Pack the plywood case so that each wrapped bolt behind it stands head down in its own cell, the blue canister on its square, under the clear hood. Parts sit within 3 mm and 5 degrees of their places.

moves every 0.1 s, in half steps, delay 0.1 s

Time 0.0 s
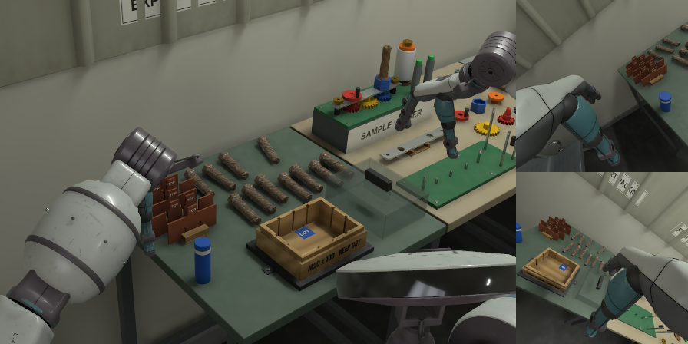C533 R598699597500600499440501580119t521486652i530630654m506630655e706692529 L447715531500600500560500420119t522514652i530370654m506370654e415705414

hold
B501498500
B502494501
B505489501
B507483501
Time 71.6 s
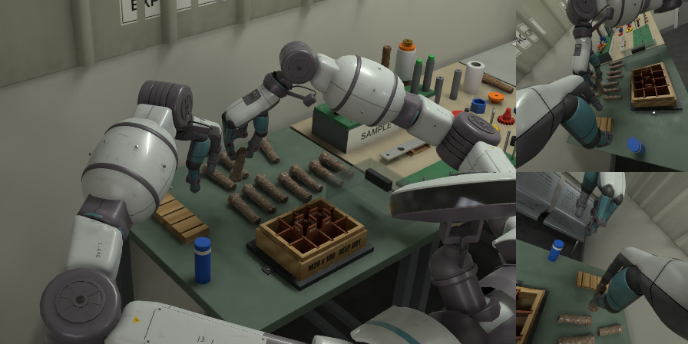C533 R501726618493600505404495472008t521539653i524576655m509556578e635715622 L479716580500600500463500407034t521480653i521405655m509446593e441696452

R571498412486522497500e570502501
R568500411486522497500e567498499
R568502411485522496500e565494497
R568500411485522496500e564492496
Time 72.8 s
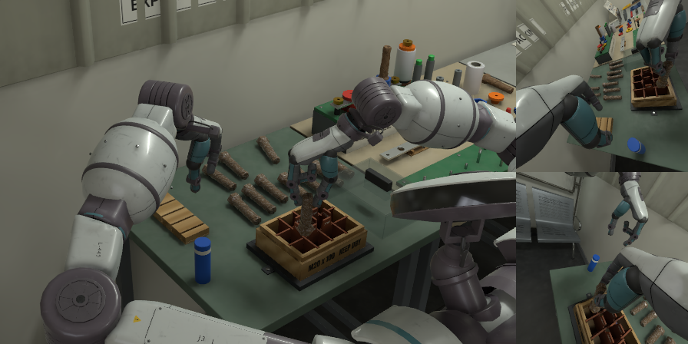C533 R534726575496599486401497510008t521539653i524576655m509556578e663713620 L479716580500600500463500407034t521480653i521405655m509446593e441696452

R502502499
R503508498501498502500
R503522498
R502534499
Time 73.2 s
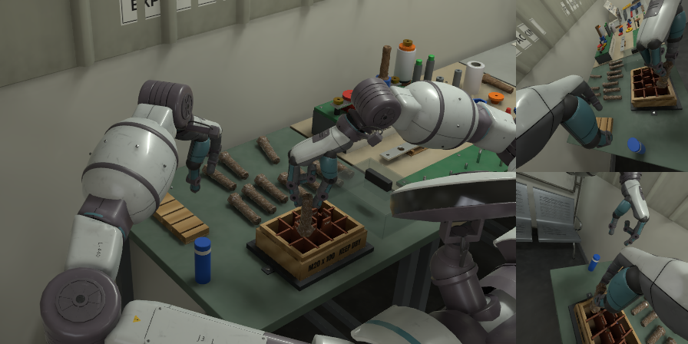C533 R534728575496599486400497509008t521539653i524576655m509556578e664715620 L479716580500600500463500407034t521480653i521405655m509446593e441696452

R500542500
R500540500e511514498
R499526496e507508500
R500512493e503502501
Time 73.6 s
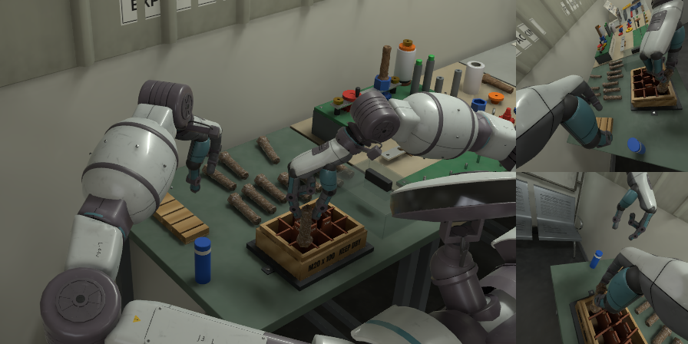C533 R534736575496599486400497509008t521539653i524576655m509556578e665718619 L479716580500600500463500407034t521480653i521405655m509446593e441696452

R499512496
R499518503498500501500
R502528513489500502500
R502530521482500502500
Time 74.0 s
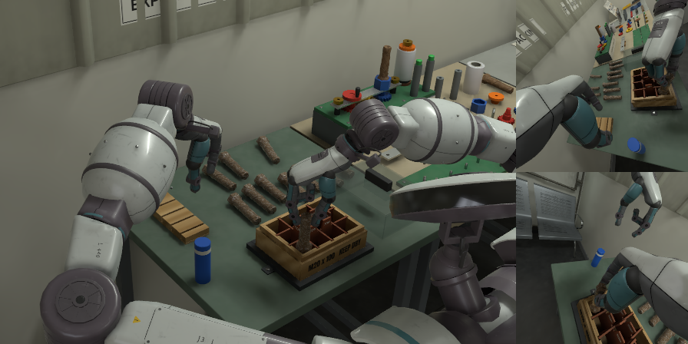C533 R534740574495599485400497509008t521539653i524576655m509556578e667720619 L479716580500600500463500407034t521480653i521405655m509446593e441696452

R501530523477500501500
R500530522475500502500
R502532521475500502500
R502532518478500503500
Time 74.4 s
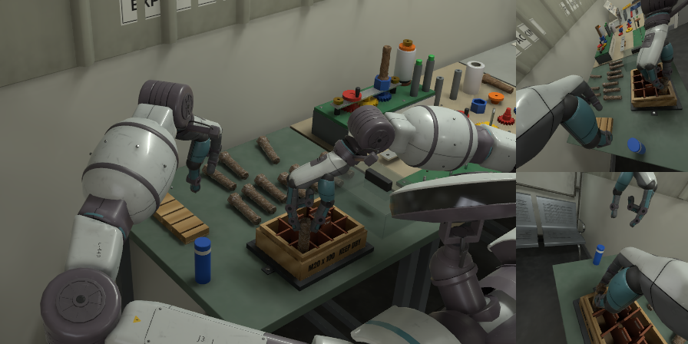C533 R534747578494595469400497509008t521539653i524576655m509556578e672727617 L479716580500600500463500407034t521480653i521405655m509446593e441696452

R501522512487502502500
R501512504
R500502500500500500500
hold
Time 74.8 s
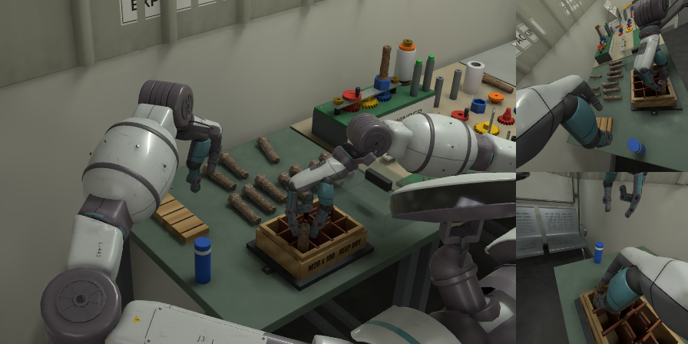C533 R534751580493592461401497510008t520539653i524576655m509556578e674730616 L479716580500600500463500407034t521480653i521405655m509446593e441696452

hold
hold
R499502498t501510497i501489497
Rt501500500i500499500
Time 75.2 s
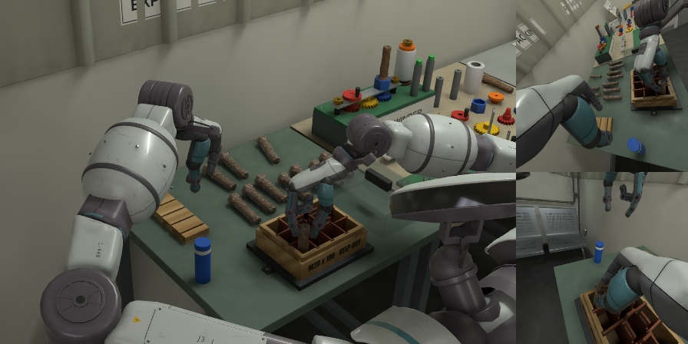C533 R534751580493592461401497510008t520539653i524576655m509556578e674730616 L479716580500600500463500407034t521480653i521405655m509446593e441696452

Rt500499500i500501500
R502494499
R502468499t500500499i500501500e497482502
R498440504500498500500t500499500e487470506
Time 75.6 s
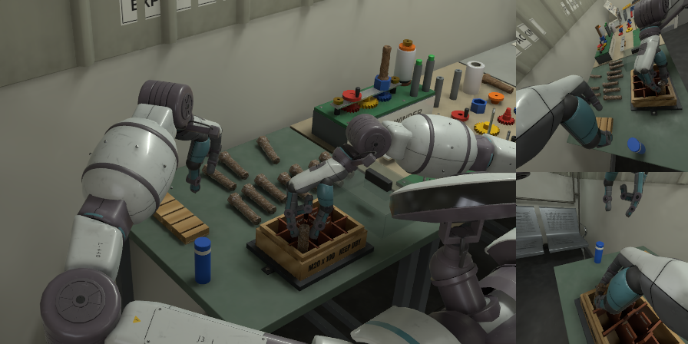C533 R534750579493592461401497510011t520537653i523579656m509556578e674729617 L479716580500600500463500407034t521480653i521405655m509446593e441696452

R488432518507492503500t500495500i499504499m500500501
R476446533515484504500t501493500i499508499m500500502
R467472548521478506500t501492500i499509499m500499505
R463492556525474505500t501495500m500498510
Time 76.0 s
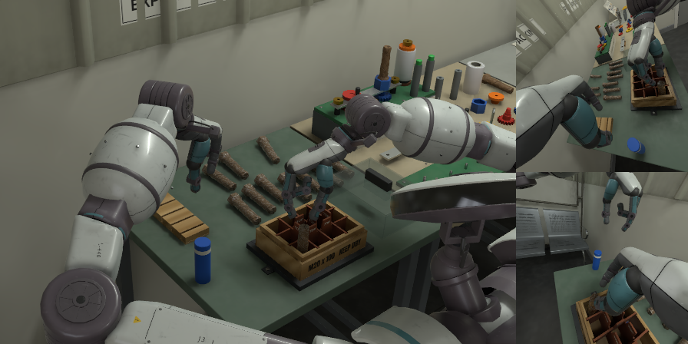C533 R531738584494594467400494502019t521531653i523585655m509556580e666725619 L479716580500600500463500407034t521480653i521405655m509446593e441696452

R461506557525472505500m500498509
R461506557526472507500m500500507e452498508
R461508557526474507500m500500503e454496507
R463506556528474506500m500500503e456496505
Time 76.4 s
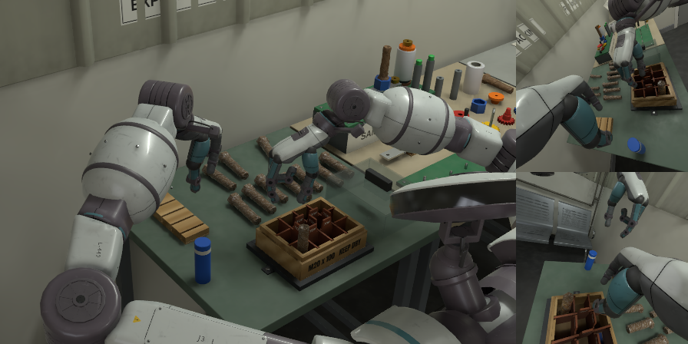C533 R523739597494598483402491480024t521528653i522589654m509554590e656725621 L479716580500600500463500407034t521480653i521405655m509446593e441696452

R463508556528474506500e453500505
R461506557527472508500e455500504
R463508556527472508500e459500503
R464510558527474508500
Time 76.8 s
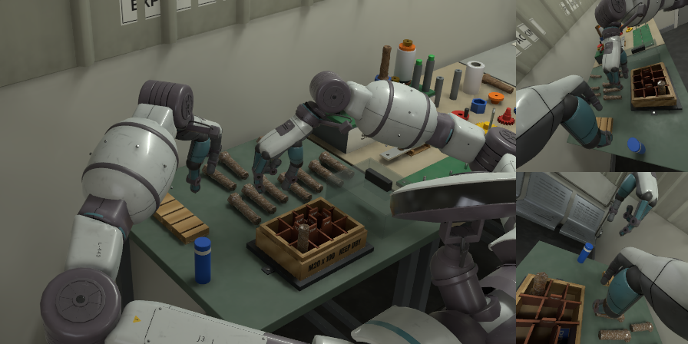C533 R515740610491600501409492459024t521528653i522589654m509554592e647725622 L479716580500600500463500407034t521480653i521405655m509446593e441696452

R464526555526474507500
R467546551525476505500
R477574534517484503500
R491594516508492502500e507536496
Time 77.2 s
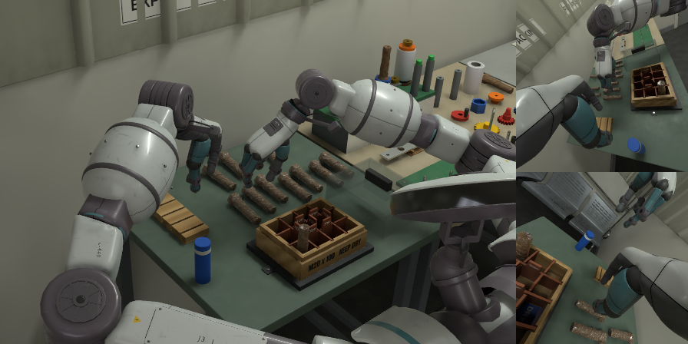C533 R507747622485598516418497443024t521528653i522589654m509554592e641729621 L479716580500600500463500407034t521480653i521405655m509446593e441696452

R498588504
R500564500
R501534497
hold
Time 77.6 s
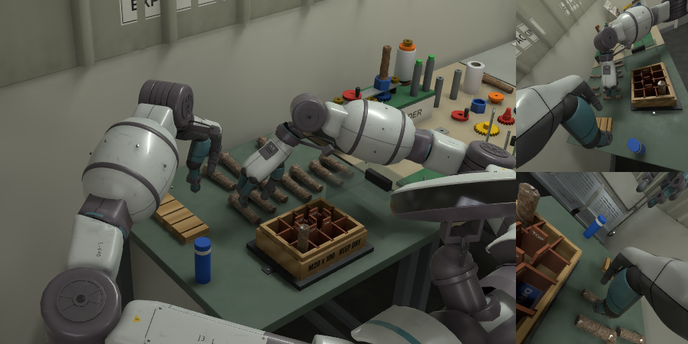C533 R507764623485597517419498441024t521528653i522589654m509554592e643735620 L479716580500600500463500407034t521480653i521405655m509446593e441696452

hold
hold
R499522503t500502500
R498546504501502502500t500505500i500497500
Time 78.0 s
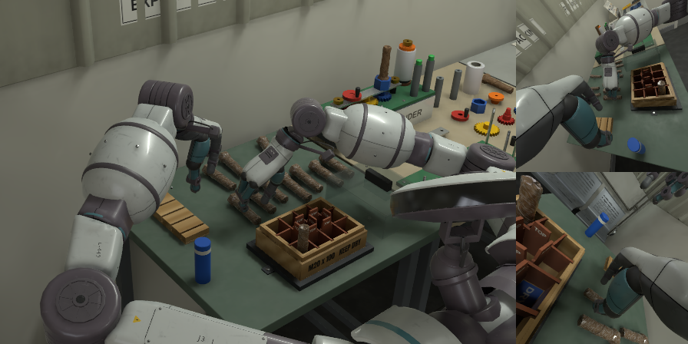C533 R507765623484597518419498441024t521528653i522589654m509554592e643736620 L479716580500600500463500407034t521480653i521405655m509446593e441696452

R497556502t500505500
R498546501t500505500i500497500e503514498
R500528500t500504500i500497500
Rt500504500i500497500
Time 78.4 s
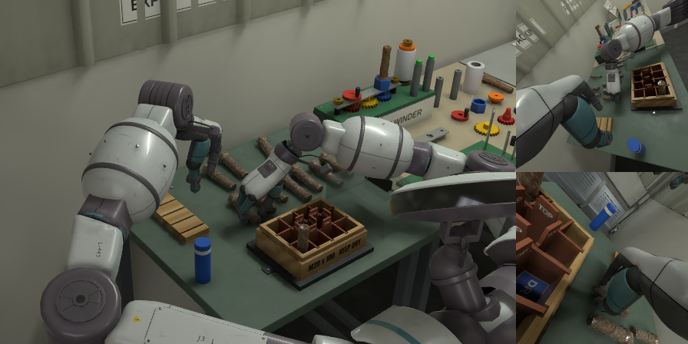C533 R506774623484597518419498442016t521534653i523585654m509554592e644739620 L479716580500600500463500407034t521480653i521405655m509446593e441696452

Rt500504500i500497500
Rt501504500i500497500
Rt501505500i500497501
Rt501506500i500497501
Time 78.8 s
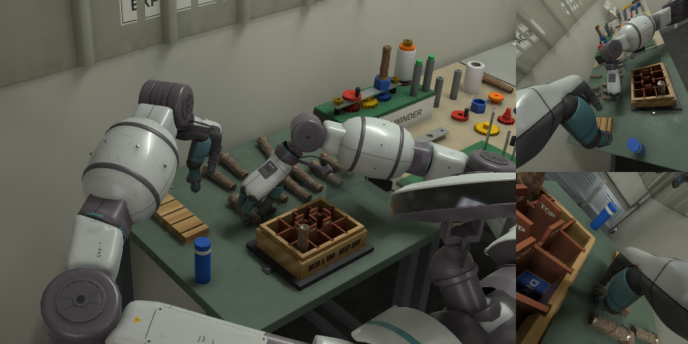C533 R507774623484597519419498442012t520536654i523582655m509554593e644739620 L479716580500600500463500407034t521480653i521405655m509446593e441696452

Rt501506500i501495500
Rt501507499i501493499
Rt501503499i500497499
Rt502510497i501492498m500500499
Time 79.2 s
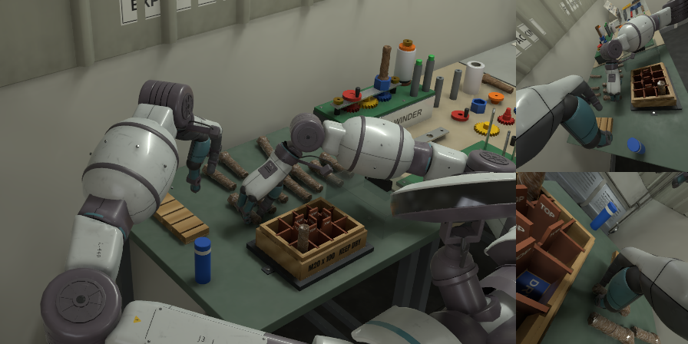C533 R507774623484597519419498442009t520538654i523579655m509554593e644739620 L479716580500600500463500407034t521480653i521405655m509446593e441696452

Rt503517495i502486496m500500496
Rt503522493i503481494
Rm500500496
Rt503520494m500500496
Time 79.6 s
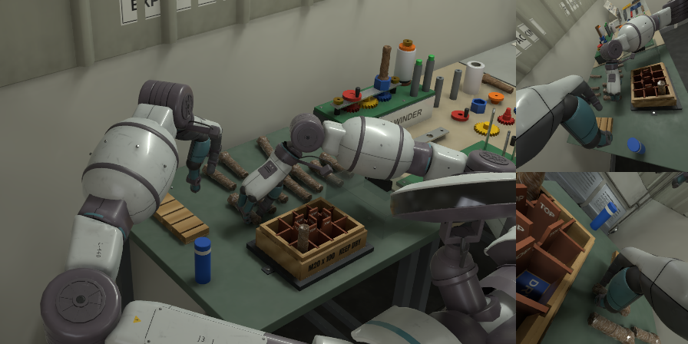C533 R506774623484597519419498442006t520540653i523578655m509554588e644740620 L479716580500600500463500407034t521480653i521405655m509446593e441696452

Rm500500496
Rm500500496
hold
Rm500500496
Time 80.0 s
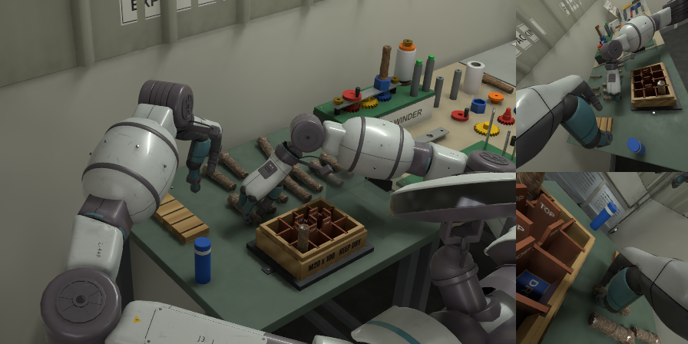C533 R506774623484597519419498442006t520540653i523578655m509554583e644740620 L479716580500600500463500407034t521480653i521405655m509446593e441696452

hold
R500500500
R500478500m500501498
R498448501
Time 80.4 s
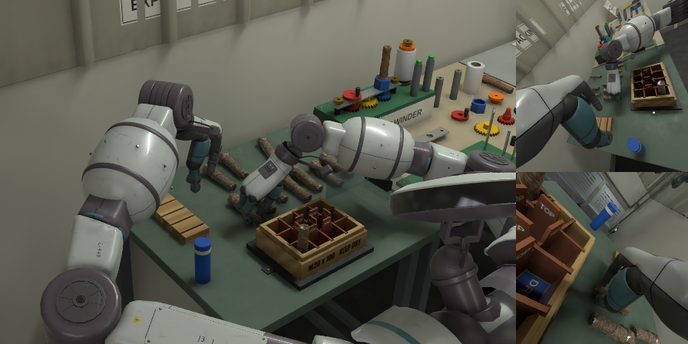C533 R506773623484597518419498442006t520540653i523578655m509555580e644739620 L479716580500600500463500407034t521480653i521405655m509446593e441696452

R500424500t503518495i503483495m500501498
R501416497t503520494i503481494e490460507
R501412497e487456506
R498412501499502498500e486458504
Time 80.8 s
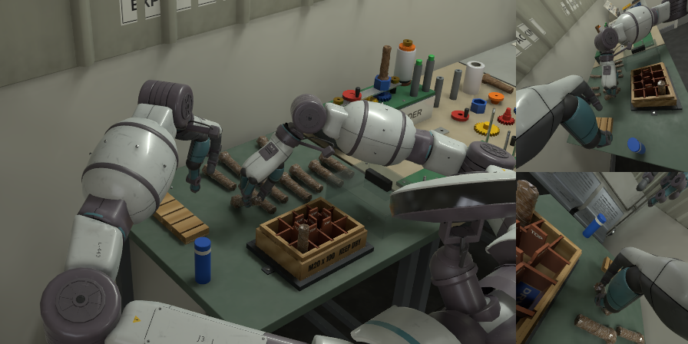C533 R506757623484597518419498442007t521540653i523578655m509556578e642732621 L479716580500600500463500407034t521480653i521405655m509446593e441696452

R499410503496510498500e486458504
R498406501492516498500e486456504
R499400498489524498500e488452503
R503402493485528496500e489450502
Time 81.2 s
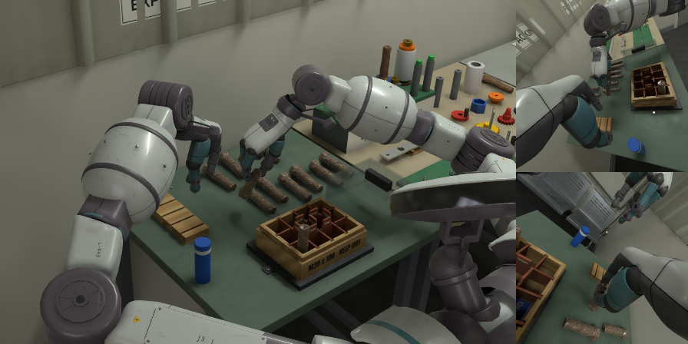C533 R506738623488598514413496451007t521540653i523578655m509556578e639723622 L479716580500600500463500407034t521480653i521405655m509446593e441696452

R512418478483530497500e506458501
R523444458483532497500e524470501
R536472435483532497500e540482500
R544490418482532495500e545492499
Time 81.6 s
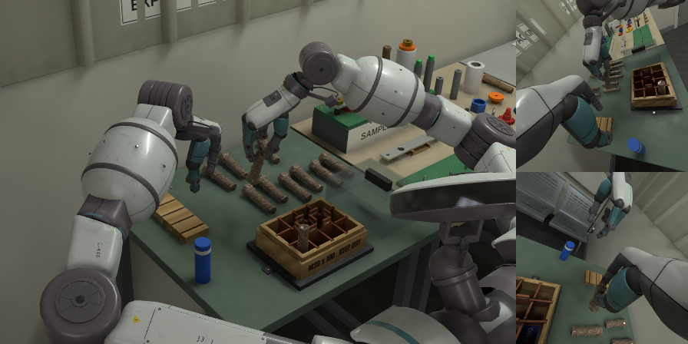C533 R511725615493600504404494473007t521540653i523578655m509556578e643716622 L479716580500600500463500407034t521480653i521405655m509446593e441696452

R547500411482530495500e547496498
R547502411482530495500e551494497
R547500411483530497500e545492496
R546500414483528497500e543492496
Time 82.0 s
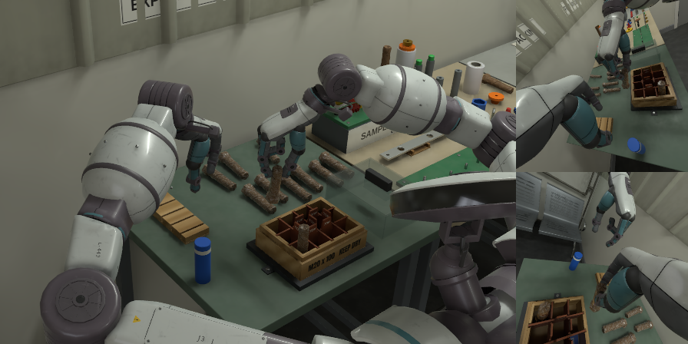C533 R521726596496600494400496496007t521540653i523578655m509556578e653715621 L479716580500600500463500407034t521480653i521405655m509446593e441696452

R539500429485524496500e531490496
R528500448488518496500
R513500472
R504498492497502499500
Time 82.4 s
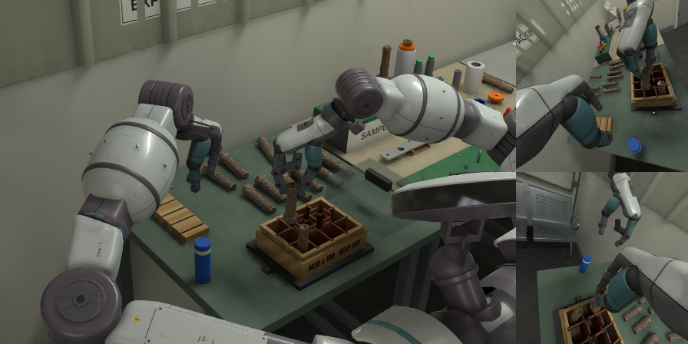C533 R527726584496599487400498509007t521540653i523578655m509556578e658713621 L479716580500600500463500407034t521480653i521405655m509446593e441696452

hold
hold
R498500497
R497506492499500498500
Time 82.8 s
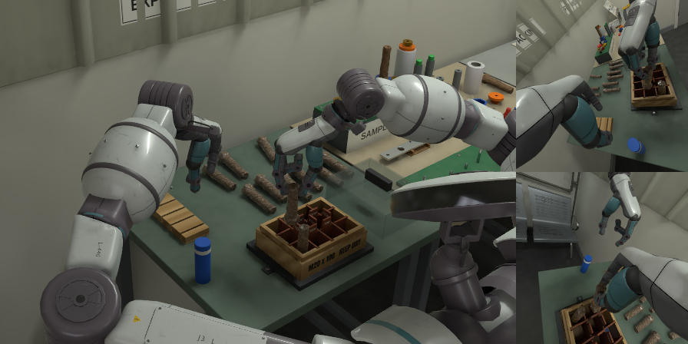C533 R527726584496599486400498509007t521540653i523578655m509556578e658713621 L479716580500600500463500407034t521480653i521405655m509446593e441696452

R498522494
R499536498
R504542502
R506540501
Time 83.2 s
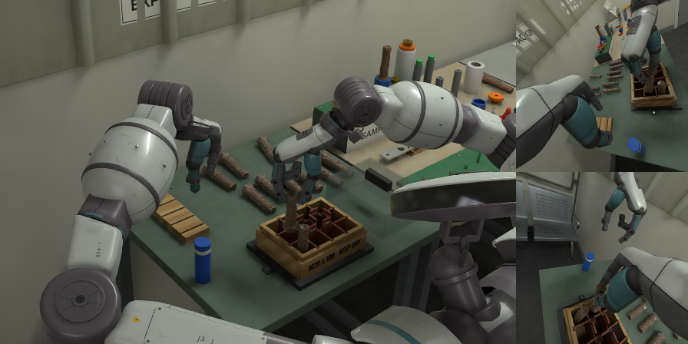C533 R527733583497599485400499509007t521540653i523578655m509556578e658717621 L479716580500600500463500407034t521480653i521405655m509446593e441696452

R503526498
R500514493t501520494
R499512496
R499520503498500501500
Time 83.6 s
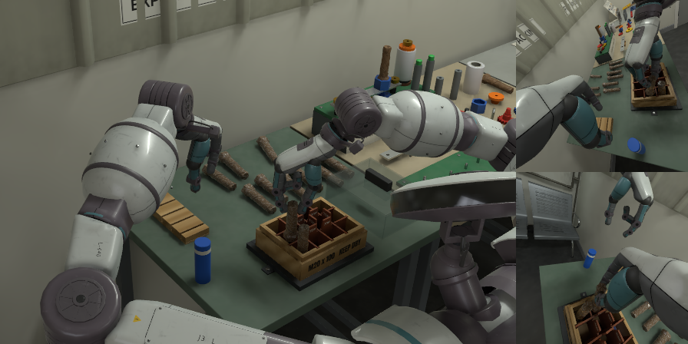C533 R527738582497599486400498509007t520540653i523578655m509556578e660719620 L479716580500600500463500407034t521480653i521405655m509446593e441696452

R502526513489500502500e519514497
R503528522481500503500
R502530525475500502500
R500530522475500502500
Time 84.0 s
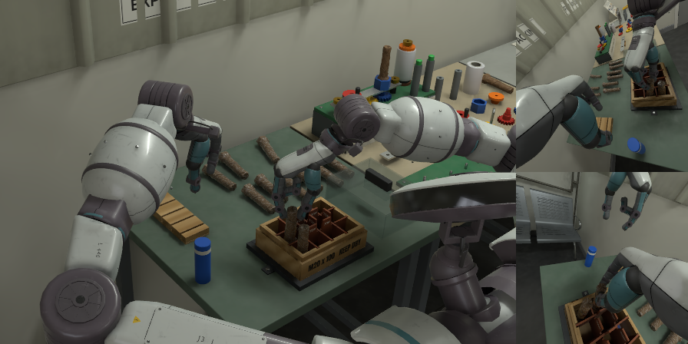C533 R527743585496596474400498510007t519540653i523578655m509556578e664724619 L479716580500600500463500407034t521480653i521405655m509446593e441696452

R502534521475500502500
R502532518478500503500
R502522513485500503500
R501510504
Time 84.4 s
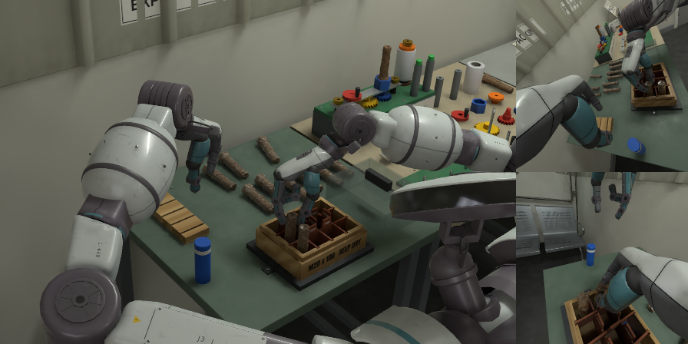C533 R527750588494591459400498510007t519540653i523578655m509556578e667730618 L479716580500600500463500407034t521480653i521405655m509446593e441696452

Rt504519494
R499502498
hold
hold
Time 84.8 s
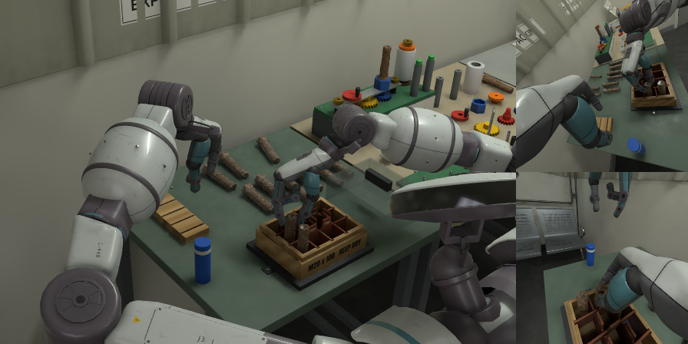C533 R527750588494591459400498510006t520540653i523578655m509556578e667730618 L479716580500600500463500407034t521480653i521405655m509446593e441696452

R500498500
hold
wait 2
R500500500t504516495i503483495
R500502500t501507498i501493498
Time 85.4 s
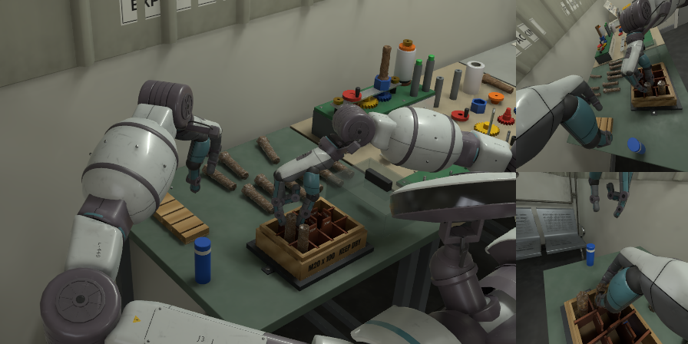C533 R527750588494591459400498510007t520540653i523578655m509556578e667731618 L479716580500600500463500407034t521480653i521405655m509446593e441696452

R501502497t500499500i499500500
Ri500501500
Rt500499500
Rt500499500i500500499
